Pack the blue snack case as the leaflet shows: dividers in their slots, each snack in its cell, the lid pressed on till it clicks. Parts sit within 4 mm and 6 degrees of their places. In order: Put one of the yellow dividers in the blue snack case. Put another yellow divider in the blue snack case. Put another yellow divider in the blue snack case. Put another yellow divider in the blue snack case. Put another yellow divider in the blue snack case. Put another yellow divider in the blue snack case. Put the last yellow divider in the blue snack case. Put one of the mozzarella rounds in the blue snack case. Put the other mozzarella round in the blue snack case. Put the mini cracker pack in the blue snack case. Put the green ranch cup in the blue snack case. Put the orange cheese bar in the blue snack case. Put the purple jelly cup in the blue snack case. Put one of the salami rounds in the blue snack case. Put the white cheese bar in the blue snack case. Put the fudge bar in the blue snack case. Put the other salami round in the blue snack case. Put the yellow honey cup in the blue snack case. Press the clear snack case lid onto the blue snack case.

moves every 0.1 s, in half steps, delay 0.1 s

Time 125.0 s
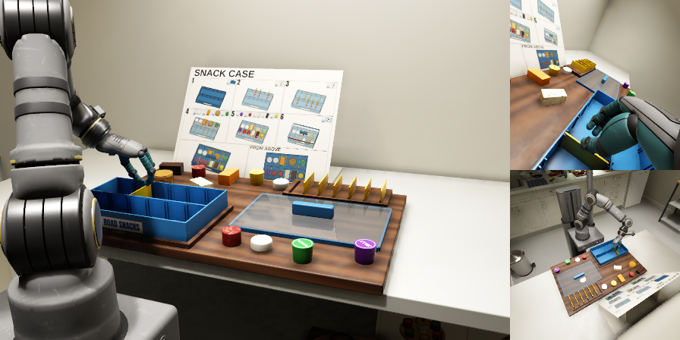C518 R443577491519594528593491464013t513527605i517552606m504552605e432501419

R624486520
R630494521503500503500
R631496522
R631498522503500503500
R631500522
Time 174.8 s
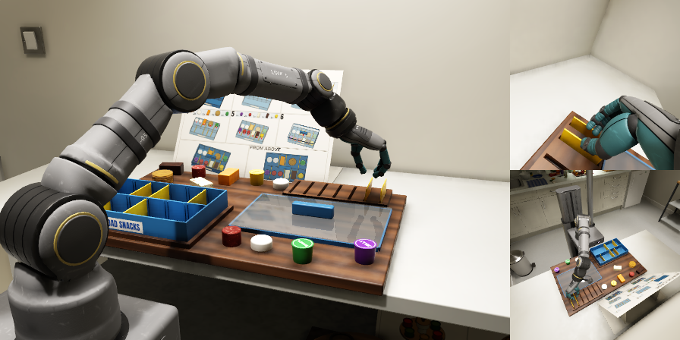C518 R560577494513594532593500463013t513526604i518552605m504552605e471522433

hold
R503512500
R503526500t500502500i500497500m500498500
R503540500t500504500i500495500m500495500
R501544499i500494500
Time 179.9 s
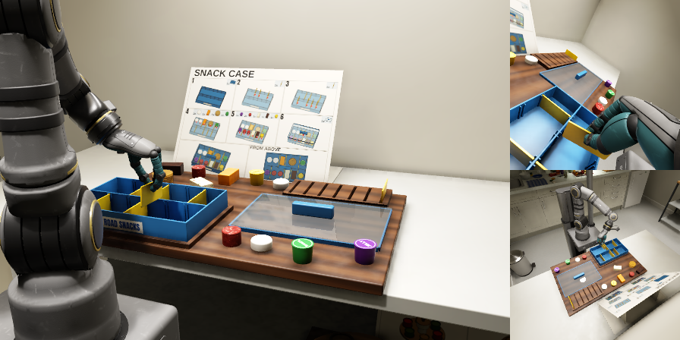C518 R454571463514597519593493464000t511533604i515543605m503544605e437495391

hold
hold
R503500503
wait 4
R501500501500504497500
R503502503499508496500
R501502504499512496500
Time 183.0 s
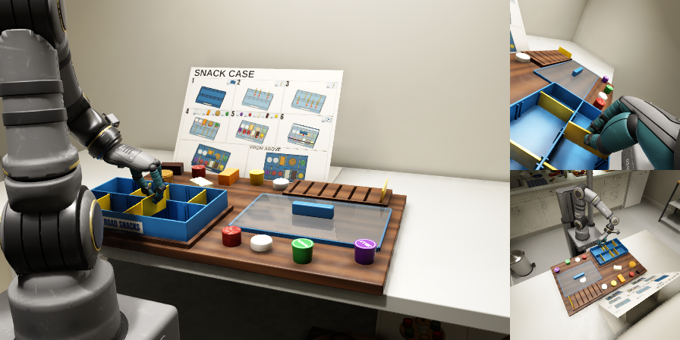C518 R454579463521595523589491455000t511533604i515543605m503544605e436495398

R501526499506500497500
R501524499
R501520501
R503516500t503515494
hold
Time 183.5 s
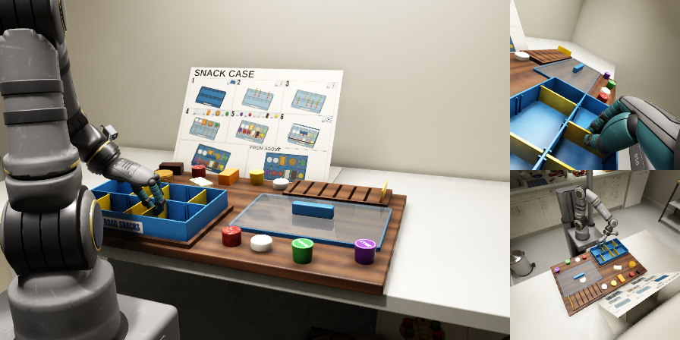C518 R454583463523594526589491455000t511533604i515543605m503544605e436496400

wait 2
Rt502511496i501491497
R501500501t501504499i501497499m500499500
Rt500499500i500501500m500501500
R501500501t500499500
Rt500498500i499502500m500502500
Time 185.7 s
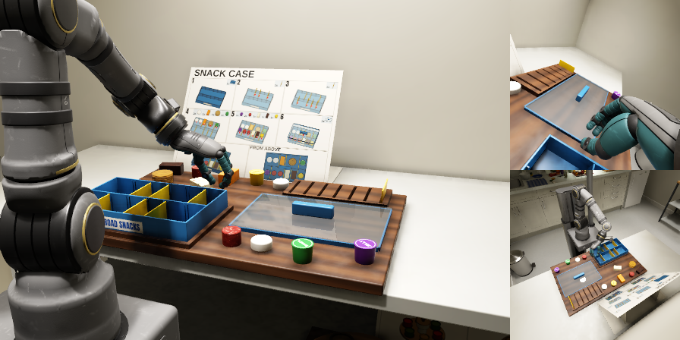C518 R488573471519594528590494458013t512526604i518552605m503552605e440495399

R635500532
R635500532
R634500531503496500500
R635500532503496500500
R633500533503496503500
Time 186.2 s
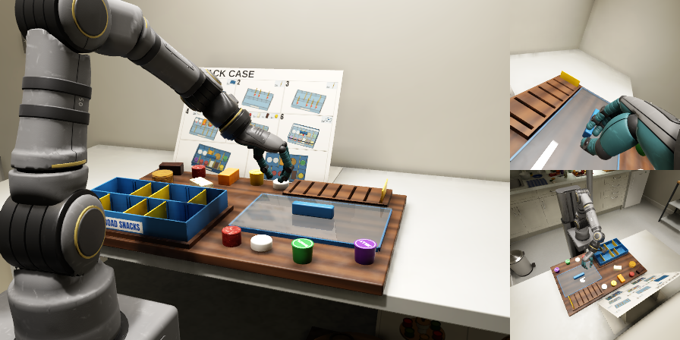C518 R516573478517594529591496459013t512526604i518552605m503552605e446498412

R633502533
R633502533503496503500
R633502533
R633502533503496500500
R632504532503496500500
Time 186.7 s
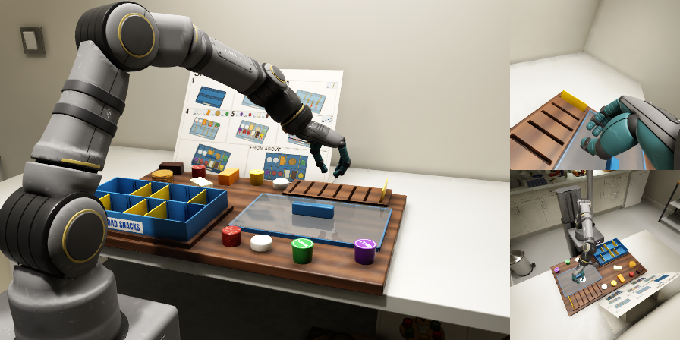C518 R544572485514594530592498461013t512526604i518552605m503552605e459508425

R626506532504496502500
R614514527
R593526522
R565530516503498500500
R537522509
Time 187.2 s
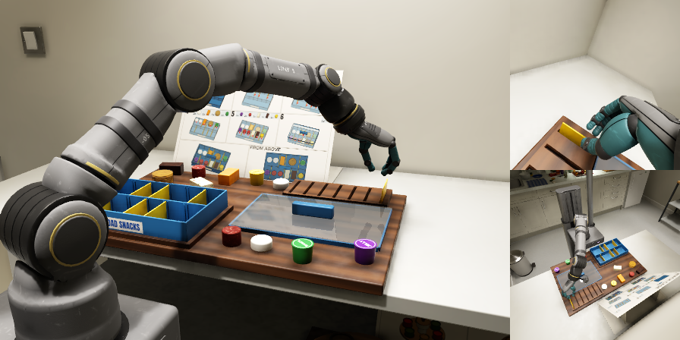C518 R566576490512594531593500463013t512526604i518552605m503552605e476524431

hold
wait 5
R499498501
hold
hold
R500516500
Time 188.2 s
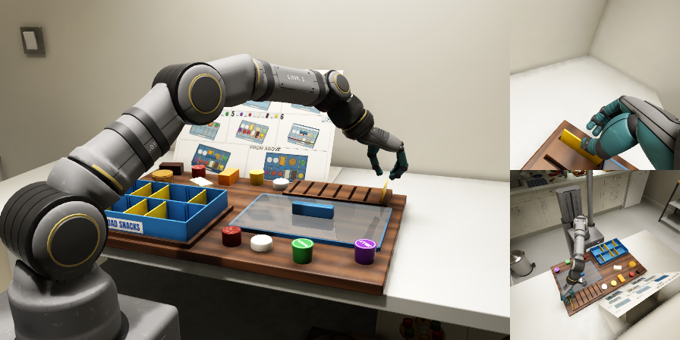C518 R567577491513594532593500463013t512526604i518552605m503552605e477526432

R500532500t500502500i500497500m500498500
R501546499t500504500i500495500m500495500
R501544499i500495500
R501530499t500504500i500494500m500495500
Rt500503500i500494500m500495500
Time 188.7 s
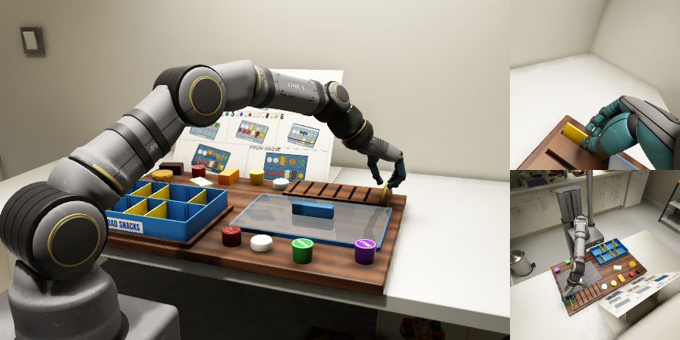C518 R568583491513594532593500464006t513529604i518548606m503549605e477527433

R500504500t500503500m500495500
Rt500503500i500496499m500496500
Rt500503499i500496498m500500499
Rt501509496i499493497m500499498
Rt502515494i499490496m501497498
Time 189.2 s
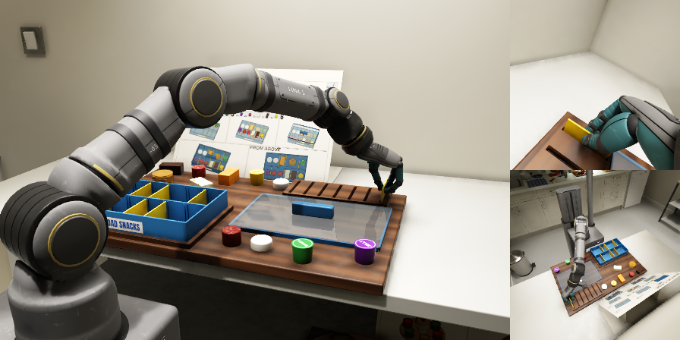C518 R568585491513594532593500463000t513531604i518543605m503544605e477528433

Rt502515494m501496498
Ri499489495
Rm500496498
R500482500
R499450499
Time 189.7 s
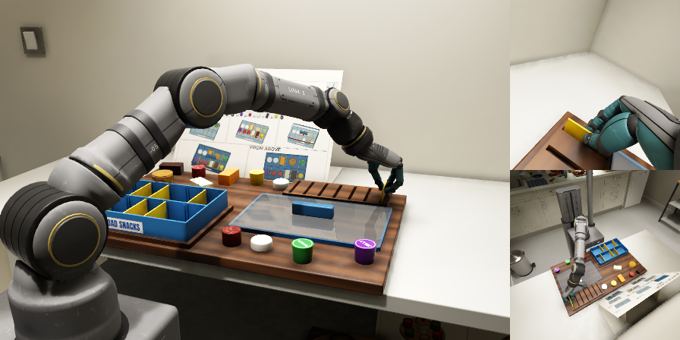C518 R568585491513594532593500463000t513533604i519542605m504543604e477527433

R485422495
R461410488497500500500
R428420480494500500500
R399444469494500500500
R377468463494500500500
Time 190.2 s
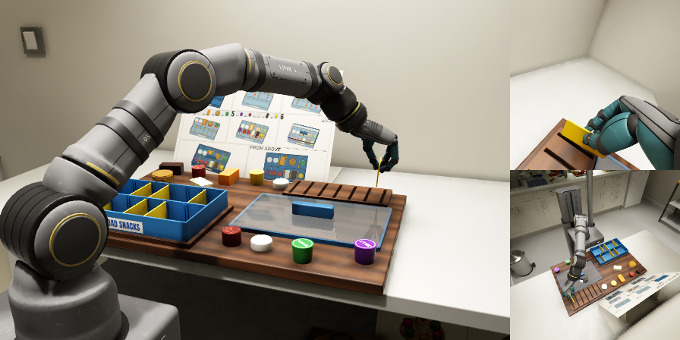C518 R562571489513594531593499463000t513533604i519542605m504544605e472519430

R367486458494500500500
R363496457
R361500458494500500500
R361502458493500501500
R361502458
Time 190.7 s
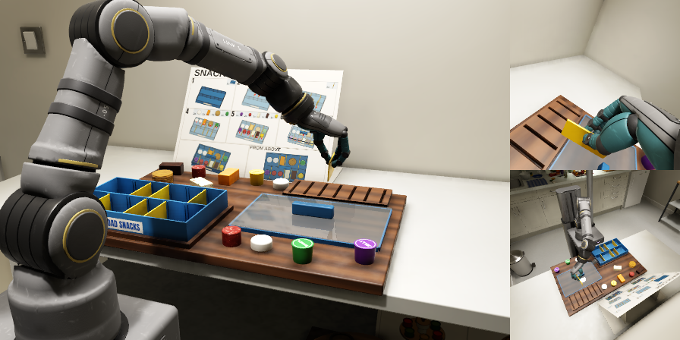C518 R533567480514595528593497464000t513533604i519542605m504544605e450501416

R361502458493500501500
R361500458
R361500458493500501500
R361500458
R361502458493500501500
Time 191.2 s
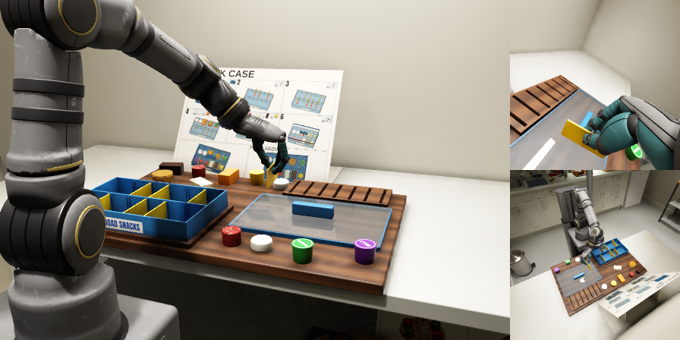C518 R503567471514596525593496464000t513533604i519542605m504544605e441495398

R362500459494500500500
R365502460494500500500
R368502460494500500500
R382510463493500501500
R403522470
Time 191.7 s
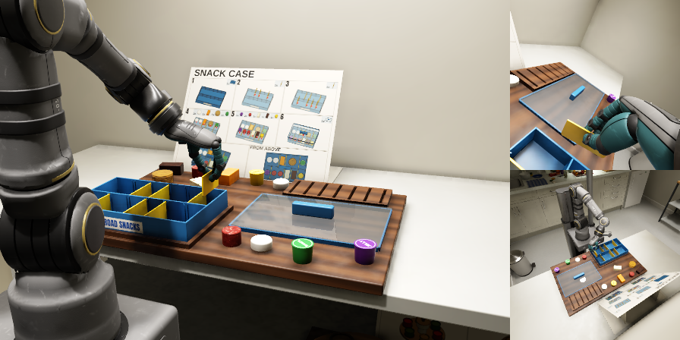C518 R475568462515596522593494464000t513533604i519542605m504544605e438495386

R434526480496500501500
R463520491t503515494
hold
hold
hold
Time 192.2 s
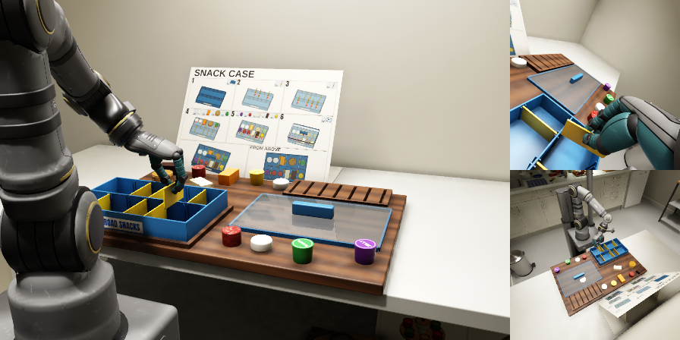C518 R464571459515597520593493465000t513533604i519542605m504544605e438495386

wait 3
R503500500
hold
hold
R503500503499506499500
R503502503497510500500
R501502501496514498500
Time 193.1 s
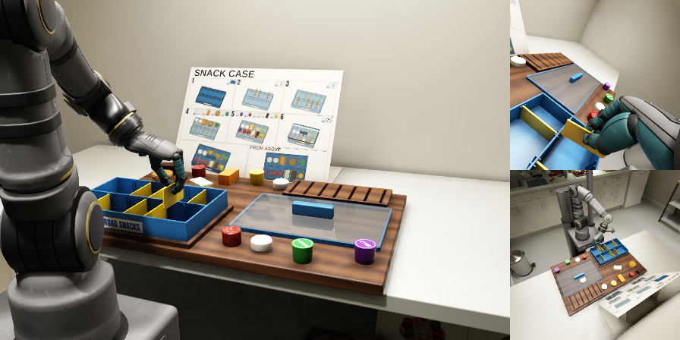C518 R464571459515597519592493462000t513533604i519542605m504544605e437495387

R501504501497514500500
R501506501499510499500
R501508501
R503510500
R501512499
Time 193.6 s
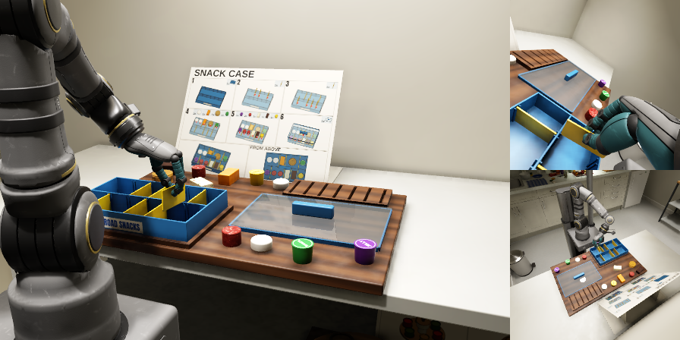C518 R464572459517597516590492457000t513533604i519542605m504544605e437495390

R501512501
R501512501
R501510501
R501508501
R501510501501500499500
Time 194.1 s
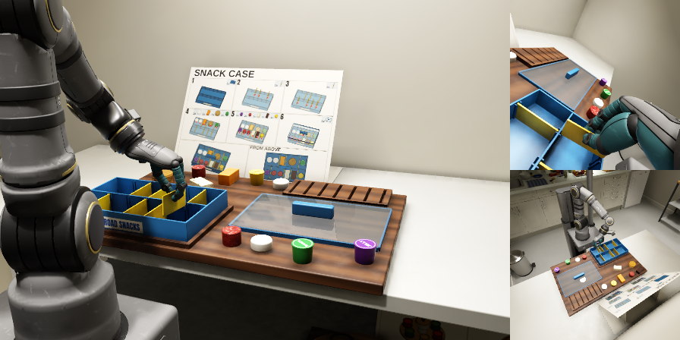C518 R464575459517597517590492457000t513533604i519542605m504544605e437495391

R501512501504500499500
R501510499
hold
hold
hold
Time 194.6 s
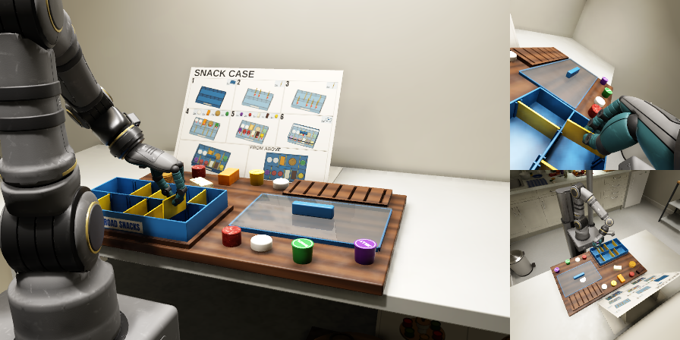C518 R464577459518597518590492457000t513533604i519542605m504544605e437495392

R501510499506500497500
R500520497513502496500
R499528496514502495500
R499528496511500497500
R500528497
R501524499503500500500
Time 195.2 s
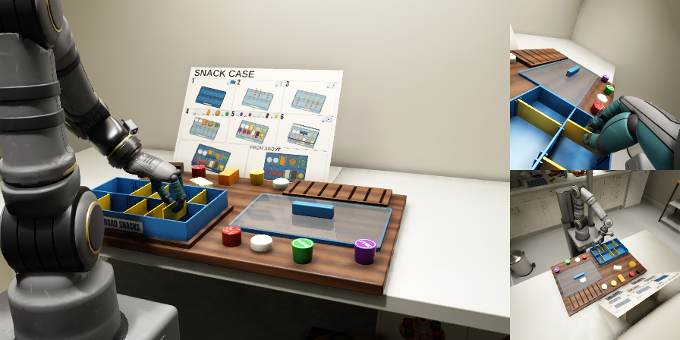C518 R464581458520595525589493455000t513533604i519542605m504544605e437495392

R503520500
R503514500
R501510501
hold
hold
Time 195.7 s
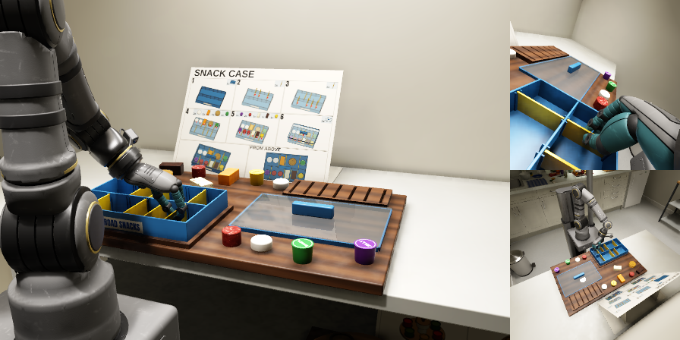C518 R464585458520594526589493455000t513533604i519542605m504544605e437495394

hold
R503500500t502512495i498493497m500497498
R503498500t501504499i499498499m500499500
Rt500499500i500501500m500501500
Rt500498500m500501500
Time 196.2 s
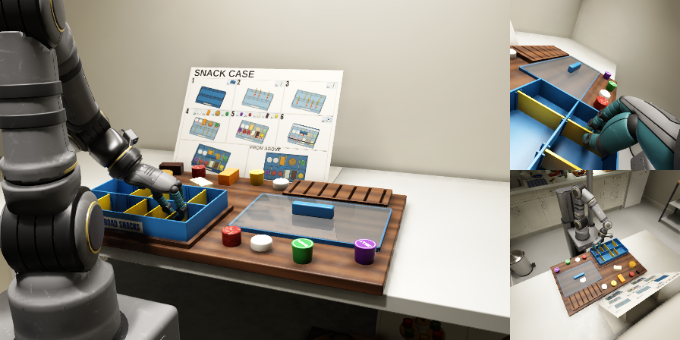C518 R464585458520594526589493455000t513532604i519543605m503545605e437495394

Rt500498500i501501500m500502500
Rt500498500i501502500m500502500
Rt500495500i500506500m500506500
Ri499507500
Rt500498500i499506500
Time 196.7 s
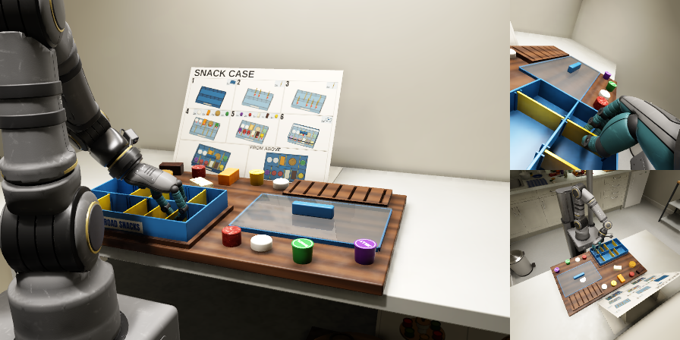C518 R464585458520594526589493455007t513528604i519547605m503549605e437495394

R501490501i499504500
R501472501m500501500
R501452501i499501500
R500442500
R501446499
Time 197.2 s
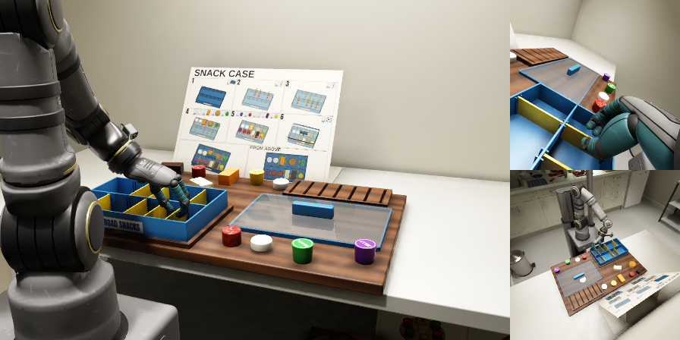C518 R464580458520594526589493455012t513527604i518552605m503552605e437495390

R501464499
hold
R501496501
hold
hold
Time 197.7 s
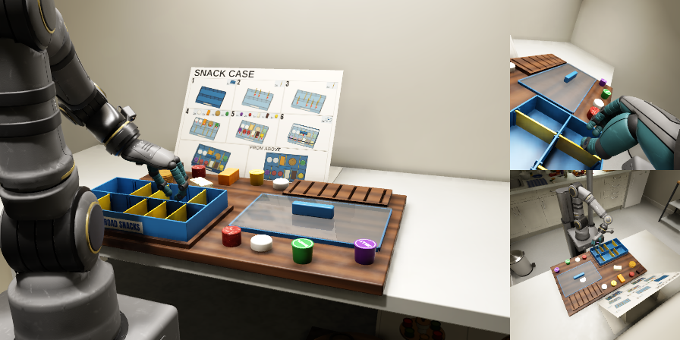C518 R464574458520594526589493455012t513527604i518552605m503552605e437495387

Rt500499501i500501501
Rt500492502i500510502m500494495
Rt500479502i498523502m501485482
Rt500472500i496530499m501485468
Rt500472498i495527496m501492467
Rt500479497i497516496m501498478
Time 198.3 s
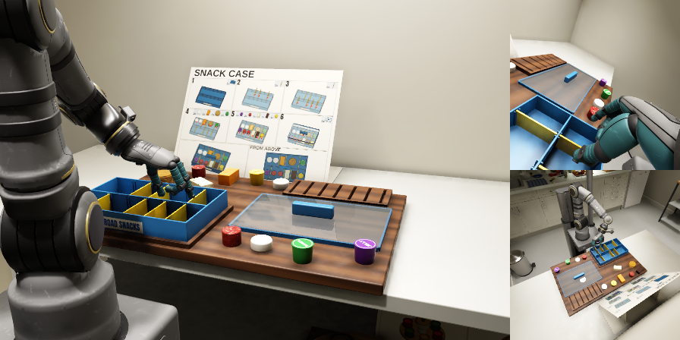C518 R464574458520594526589493455039t513505606i515578607m504536580e437495387

Rm501499490
Rm501500495
hold
R506498500t500502500i500494501m500501498
R527492491494490503500t500507501i500487501
R554484479489480505500t500512501i500484501
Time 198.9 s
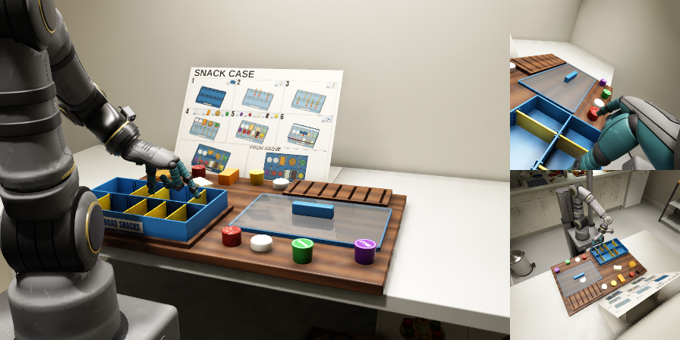C518 R464574458520594526589493455059t513490603i513587604m506536563e437495387

R586484466483470508500t500515501i500488501
R606490455479466509500t500513500
R619498451476462509500t500503500i500495500m500500499
R622504448476460509500t500501500i500499500
R620514450476460509500t500503500i500499500
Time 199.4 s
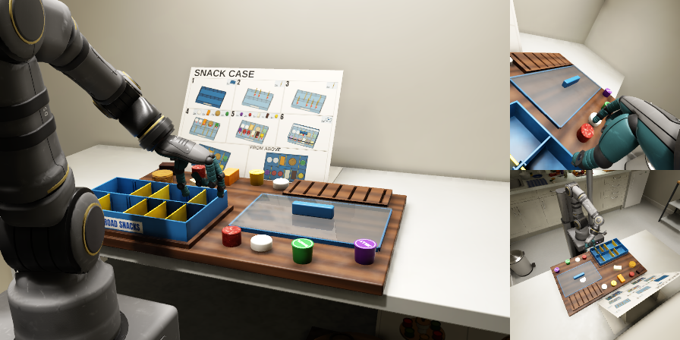C518 R483572450509598516597495477035t513506605i513570606m505537562e437497375

R614524452477460508500t500511500i500494500m500500498
R592542463480464508500t500503500i499500500m500500501
R566554474481470507500m500500501
R537546487487480504500i500504500
Rt500498500
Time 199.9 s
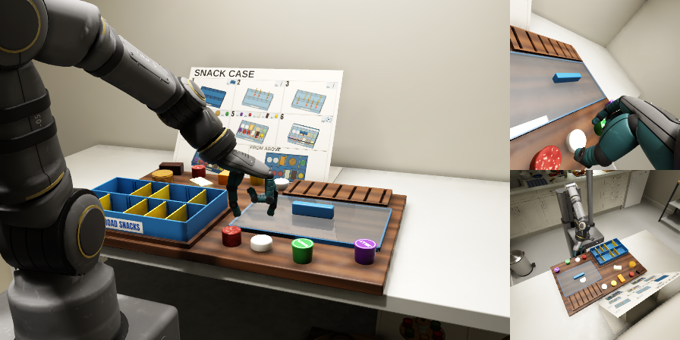C518 R502579441500600502600500504030t513510605i512569606m505537562e439496378

hold
hold
hold
R500518500
R500534500t500503500i500498500
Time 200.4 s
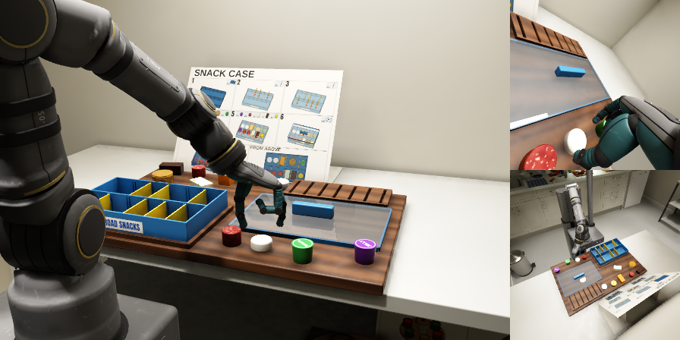C518 R503582441500600500600500506032t513509605i513570606m505537563e439496380

R500546500t500505500i500496500
R501546501t500505500
R501532501t500504500i500495500
Rt500504500i500495500
Rt500504500i500495500
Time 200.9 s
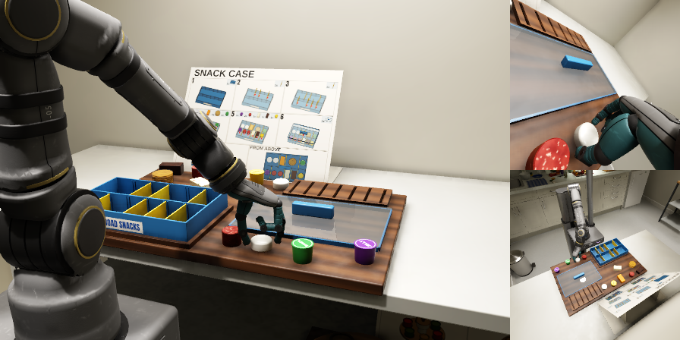C518 R503589441500600500600500506023t513515605i513564606m505537563e440495386

Rt500504500i500494500
Rt500504500i500494500
Rt500502499i500497499
Rt500506499i500493499m500500498
Rt501511498i501490498m500500497
Ri501490498
R500500500t501513497i502488497m500500497
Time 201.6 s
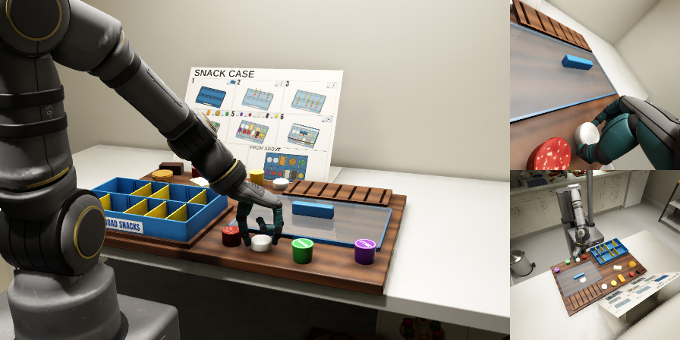C518 R503589441500600500600500506019t513517604i513560606m505537561e440495386

R500484500m500500497
R500456500
R494428505500494500500m500500497
R481412515500482500500
R461416531500472500500
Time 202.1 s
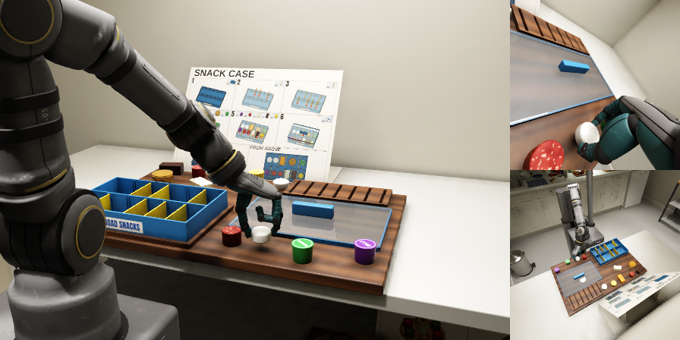C518 R502582441500600500600500508016t513519604i514559605m505537556e438497378

R435434548499464501500t501511498m500500498
R415458564499460501500
R402478571499458501500e515506483
R397492575500458500500m500501498e518500499
R395498578501458501500
